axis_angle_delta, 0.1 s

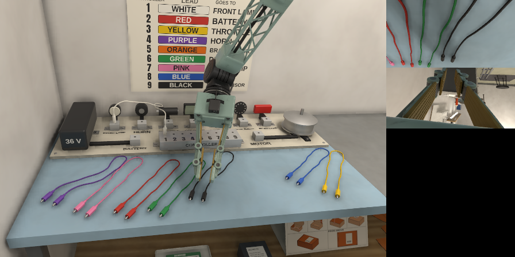R 488 607 925, -77 24 -59, -30 -95 0, 26. Base. Camera -120 771 1414, 86 -17 -49, -16 -99 6

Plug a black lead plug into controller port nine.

position: -0.3 0.0 -0.4; rotation: 0.39 0.78 -0.49 1.5
base: 0.0 0.0 0.0
